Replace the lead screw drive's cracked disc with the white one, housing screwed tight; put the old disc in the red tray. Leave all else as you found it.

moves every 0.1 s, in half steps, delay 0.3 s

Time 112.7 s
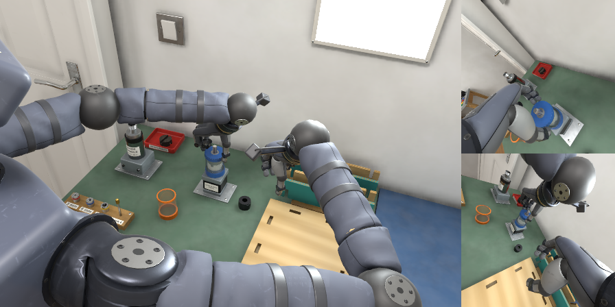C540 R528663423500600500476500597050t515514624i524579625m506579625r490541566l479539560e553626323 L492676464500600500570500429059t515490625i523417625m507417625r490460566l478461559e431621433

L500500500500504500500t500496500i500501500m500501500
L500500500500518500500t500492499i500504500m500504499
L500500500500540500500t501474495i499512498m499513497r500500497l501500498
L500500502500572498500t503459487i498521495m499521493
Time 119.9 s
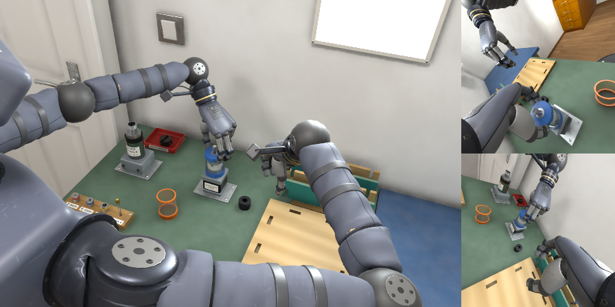C540 R528664423500600500476500597050t515514624i524579625m506579625r490541566l479539560e553626323 L493677464500600500441500581048t515486624i524423625m506423625r490457556l478458551e414626446

Lt501487498i499506499m500505499
Lt500498500i500501500m500501500
L498500500502496500500t500501500i500499500m500499500
L498500500502488500500t500502500i500497500m500497500
L498500502500472502500t500503500i500496500m500496500
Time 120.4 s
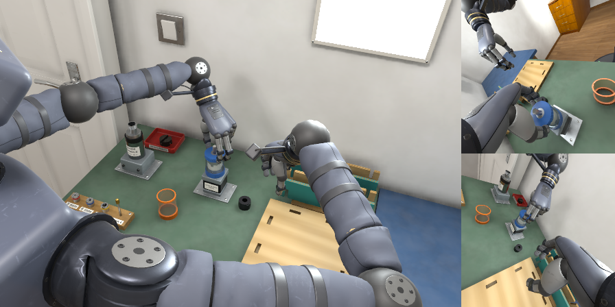C540 R528663423500600500476500597050t515514624i524579625m506579625r490541566l479539560e553626323 L493677464500600499442501582048t515486624i524423625m506423625r490457556l478458551e416625445

L498500502500446500500t501504500i500495500m500495500r500501501l500501501
L498500500500424500500t501502500r500503503e407512538
L498500498500418498500r500502506l501502505
L500498498500422498500t500499500m501500500r500500505l501501503
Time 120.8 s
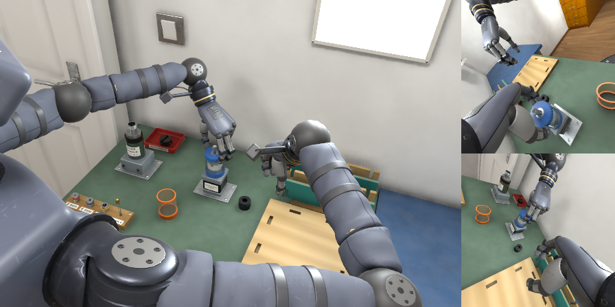C540 R528664423500600500476500597050t515514624i524579625m506579625r490541566l479539560e553626323 L493677464499600501425499566056t514490624i524418625m506418625r490458556l478458551e407627449

L500498498500424498500r500500503l501501506
L502498500500424498500r500500502
L500500500498424500500r500500502l500501504
L500500500498422500500r500500502
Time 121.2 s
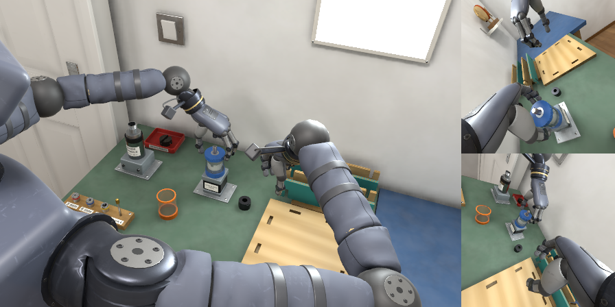C540 R528663423500600500476500597050t515514624i524579625m506579625r490541566l479539560e553626323 L492677464500600501402499520059t515490624i524417625m506417625r490459562l478460555e394627453

L500500500500420500500r500500502
L502498500500414500500r500500502
L502500500500406500500
L500500500500396500500
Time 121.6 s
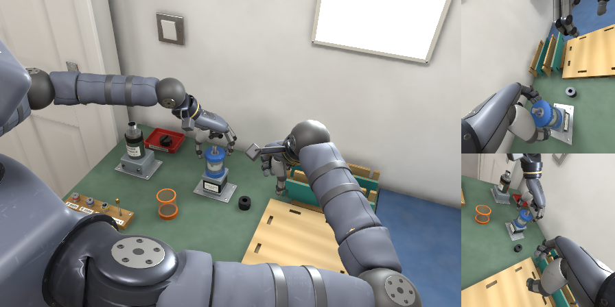C540 R528663423500600500476500597050t515514624i524579625m506579625r490541566l479539560e553626323 L492677464500600500407500463058t515490624i524417625m507417625r490460564l478461559e389623455

L500500500500386500500
L502500500500382500500e601510457
L502500500500382502500
L500502498500382502500e603486441
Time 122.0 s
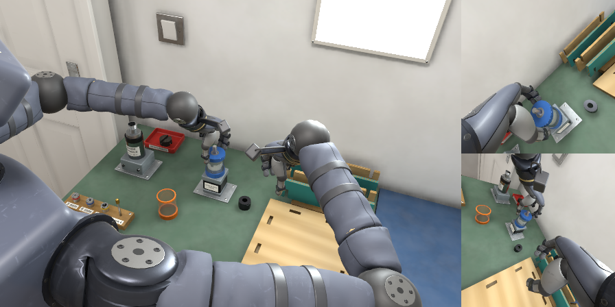C540 R528663423500600500476500597050t515514624i524579625m506579625r490541566l479539560e553626323 L492677464500600499455500411058t515490624i524417625m507417625r490460566l478461560e398624453

L498502498500386502500t500498500i500502500m500502500e604480433
L498496500500412502500t500490500i500510500m500505500
L498500496498446502500t500495500i500510500m500505500
L496502498500476500500t500501500i500505500m500505500
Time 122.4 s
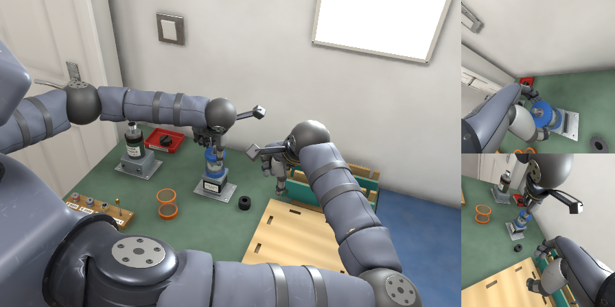C540 R528664423500600500476500597050t515514624i524579625m506579625r490541566l479539560e553626323 L493677465501600501550500413057t515490624i524417625m507417625r490460566l478461560e425623439

L498500500500494500500t501489499i499505499m500505499
Lt503470494i498513498m499512497r500500497l501499498
L500500498t505454485i497521495m499519493
Lt505454484i497523495m499520493r500500497l501500497
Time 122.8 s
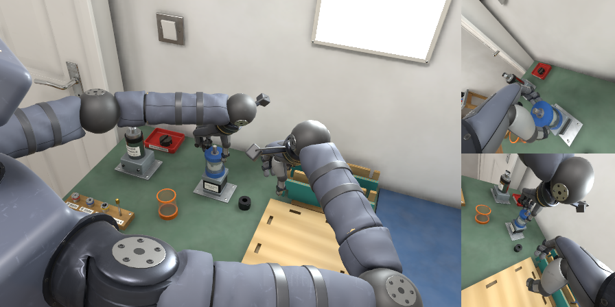C540 R528663423500600500476500597050t515514624i524579625m506579625r490541566l479539560e553626323 L493677464500600500570500428051t514488624i524423626m507422626r490460566l478461560e431624433

Lt505453482i497526493m500523492r500500497l501500498
Lt505454483l500500498
Lt505456484i498525494m500521493r500500497l500500498
Lt504461487i498521495m500519494l500500498
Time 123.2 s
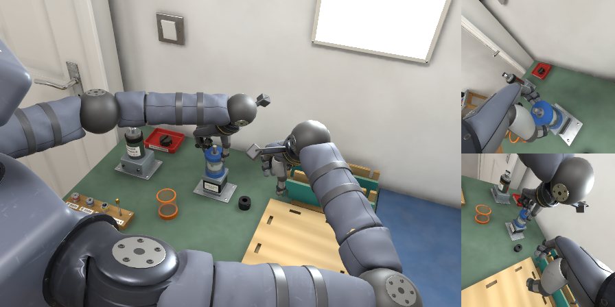C540 R528663422500600500476500597050t515514624i524579625m506579625r490541566l479539560e553626323 L493677464500600500569500428046t515484624i524423625m506422625r490460563l479461557e431624433

L498500500500512500500t503468491i498518496m500515496r500499497l500499498
L500500500500530500500t502476495i498513498m500511498l500499498e470492527
L500500502500558500500t501480496i498511498m500509498r500499497l500499498
L500500502500582500500t501478496i498512498m500510498l500499498
L500500502500594500500t502476495i498513498m500511497r499499498
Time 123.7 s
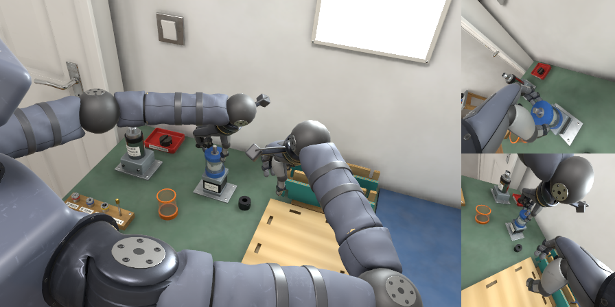C540 R528663422500600500476500597050t515514624i524579625m506579625r490541566l479539560e553626323 L493677464500600500565500424047t515484624i525423625m506422625r490459559l479460554e428623436

L500500500500596500500t503467492i498518497m500515496e416488552
L500502500500598500500t504459487i498522495m500519494r499498500
L500502500500598500500t504455484i497524494m499521493e419490537
L500500500498598500500r500499500
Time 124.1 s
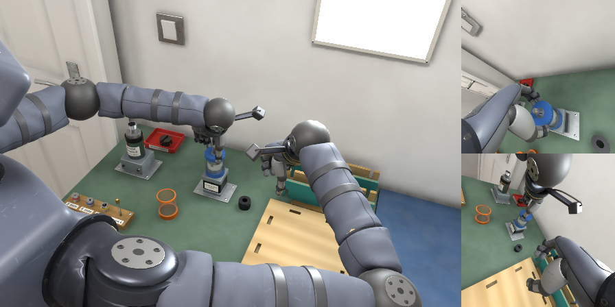C540 R528663422500600500476500597050t515514624i524579625m506579625r490541566l479539560e553626323 L493677464500600500508500400047t515485624i524423625m506422625r490458556l478459551e412621447

L500502500498596500500t504458486i497523495m500520494
L500502500500592500500t504460487i498522495m501518494e445494517
L500502500500586500500t503464489i498519496m501516495
L500502500498580500500t502469492i498517497m500514496e474492506
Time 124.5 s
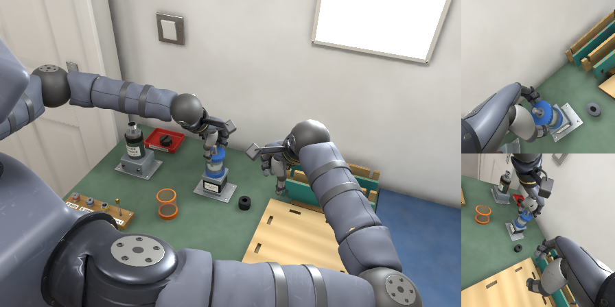C540 R528663423500600500476500597050t515514624i524579625m506579625r490541566l479539560e553626323 L493677464499600500446500416046t515484624i524423625m505423625r490457556l478458551e399620453

L500502500498576498500t502472494i498515497m500513497
L500502500500574500500t502474494m500512497
L500500500500564500500t502475494i498514497m500511497
L500500498500548500500t502476495
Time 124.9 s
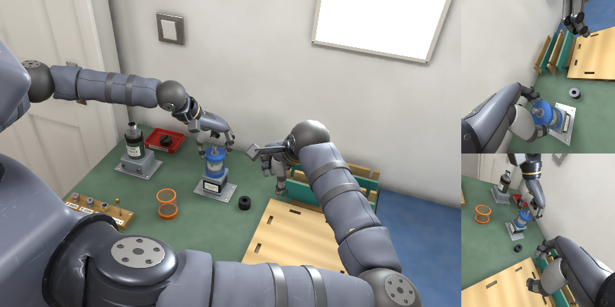C540 R528663423500600500476500597050t515514624i524579625m506579625r490541566l479539560e553626323 L493677464499600500406500466046t514484624i524423626m506422625r490457556l478458551e390618456

L500500498500538500500t502470493i498517497m500514497
L500500498500536500500t502463489i498520496m500517495
L500500498500536500500t502460487i498522495m500518494
L500500498500536500500
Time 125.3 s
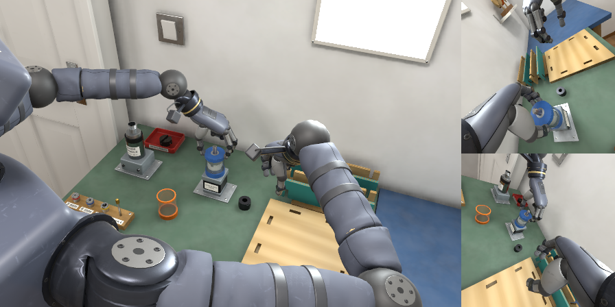C540 R528663423500600500476500597050t515514624i524579625m506579625r490541566l479539560e553626323 L493677464500600500401500511047t515485624i524423625m506423625r490457556l478458551e391622455

L500500498500530500500t501461488
L500500496500520500500
L498500496500514500500t498463489i498521496m501516496
L498500496500514500500t498465490i498519496m501515496
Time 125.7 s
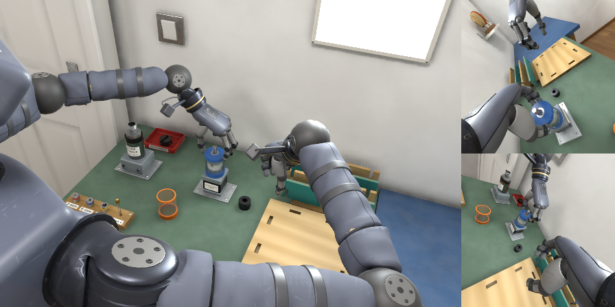C540 R528663423500600500476500597050t515514624i524579625m506579625r490541566l479539560e553626323 L493677465500600500407500537046t517484624i524423625m505423625r490457556l478458551e396625453

L498500496500514500500t498467491m501514496
L500500496500514500500t497468491i498518496e514494497
L500500496500514500500t497469492m501513496
L498500496500514500500t496469492i499517497
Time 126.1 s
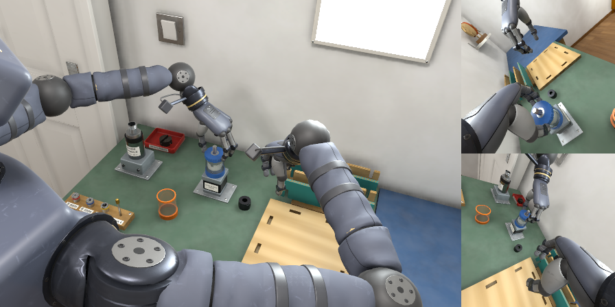C540 R528664423500600500476500597050t515514624i524579625m506579625r490541566l479539560e553626323 L493677465500600500412501547046t517484624i524423625m505423625r490457556l478458551e399626452

L500498498500498500500
Lt494469492i500518497
hold
hold
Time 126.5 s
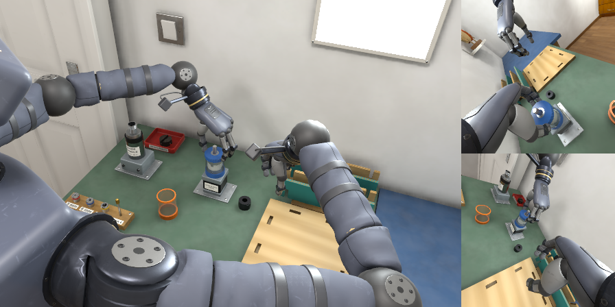C540 R528664423500600500476500597050t515514624i524579625m506579625r490541566l479539560e553626323 L493677465501600499416501554046t518484624i523422625m505424625r490457556l478458551e401625452

hold
Lt495479496i499511498m501508498
L498498498500500500500t499495500i500503500m500502500
Lt500501500i500499500m500499500
Lt500502500i500497500m500498500
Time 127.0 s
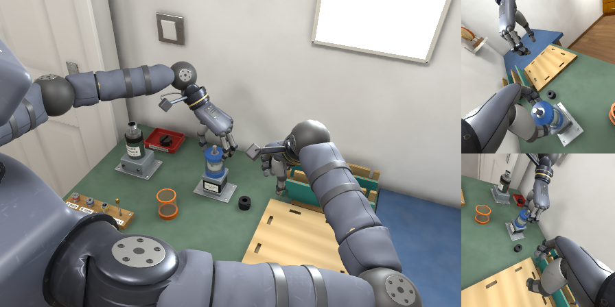C540 R528663423500600500476500597050t515514624i524579625m506579625r490541566l479539560e553626323 L493677465501600499414501551046t517485624i524423626m505424625r490457556l478458551e400625452

Lt500502500i500496500m500496500
L500496500i500498500m500498500
L500484500500494500500t500507500i500493500m500492500r500501502l500501501
L498466500502484500500t499505500i500495500m501494500r500502504l501503503
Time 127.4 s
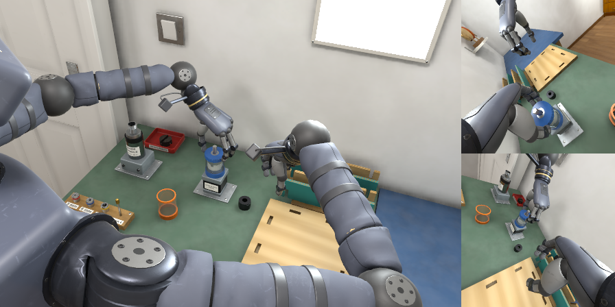C540 R528663423500600500476500597050t515514624i524579625m506579625r490541566l479539560e553626323 L493677464501600499414501551053t517488625i524420626m505421625r490457556l478458551e400625452

L492450497502476500500t499508500i500492500m501491500r500502507l501502505
L483438493500472500500t499505500m501495500
L463436485500474502500t499503500l500500502e437456518
L442440479500480502500r500500502l500500502e421456517
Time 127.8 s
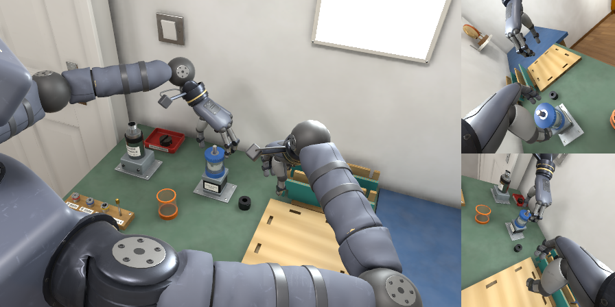C540 R528664423500600500476500597050t515514624i524579625m506579625r490541566l479539560e553626323 L493672464501600500410500544064t516493625i524414626m506414625r490459559l478461553e398624453

L438446477500482500500r500500502e421464513
L444454481498484500500r500500502l501500502e432470508
L459464486498488500500l501500502e452480504
L473474490500492500500e468488501
